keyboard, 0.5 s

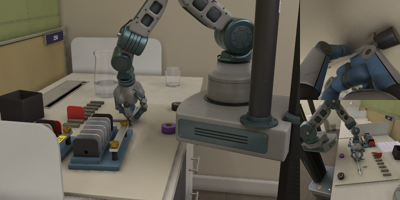R -69 447 1300, 8 90 43, -98 0 20, 8, tips 0 -13 158, -17 0 123, 0 14 158, 23 0 94. Base. Camera 480, 0 29 96, 100 1 0

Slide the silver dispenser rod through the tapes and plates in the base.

> x8 thumb 0 5 -2 middle 0 -8 -3
